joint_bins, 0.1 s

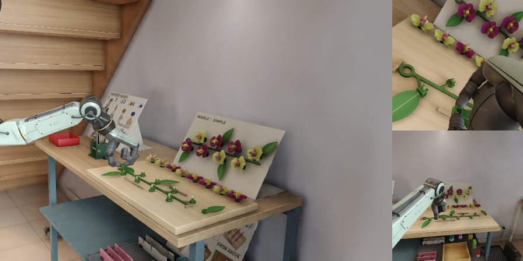R joints 7 -5 116 15 -78 -22, 525 16 74, -1 1 -100, 96 28 0, 3, tips 23 40 128, 24 70 131, 8 54 75, -13 51 67. Torso joints 728. Camera 424 -1309 481, 26 95 -19, 96 -26 5

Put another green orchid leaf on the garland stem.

126 130 126 112 131 153 0 128 128 128 128 128 128 128 128 128 128 128 128 128
